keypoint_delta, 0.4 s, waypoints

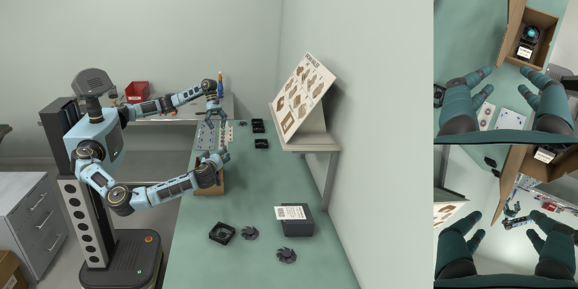R -20 649 1060, 18 19 97, -92 38 9, 77, tips 18 -46 131, 19 47 131, -19 46 131, -19 -46 131. L -15 676 1405, 17 84 -51, -95 -1 -32, 44, tips 19 30 131, 19 -30 132, -19 -30 131, -19 30 131. Base. Camera 1698, -1 49 87, 100 3 0

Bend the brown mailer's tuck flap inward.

R533513498496476500508479507t500499500i500500500m500500500r500500500 L523497487515492490505491492t500500500i500500500m500500500r500500500 B500500500
